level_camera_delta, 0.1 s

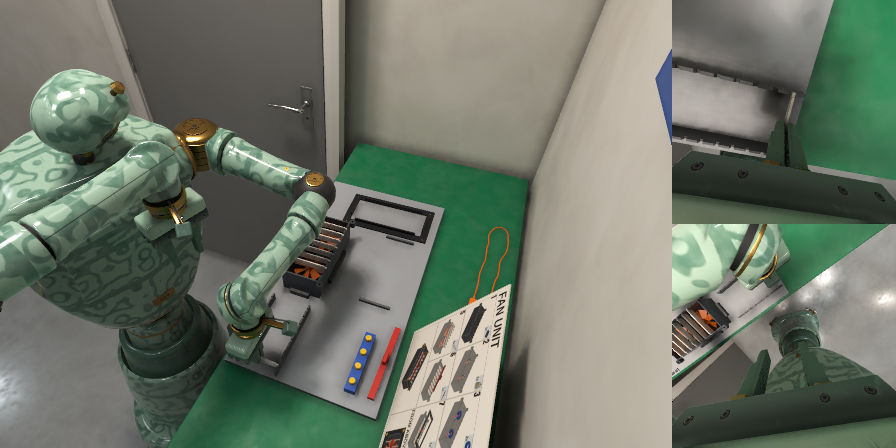R -289 625 547, 1 100 0, -68 1 -73, 40. L -177 871 464, 0 100 0, -37 0 -93, 2. Camera 918, 0 71 71, 100 1 0

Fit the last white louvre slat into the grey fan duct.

R500500500 L501469502500500500498
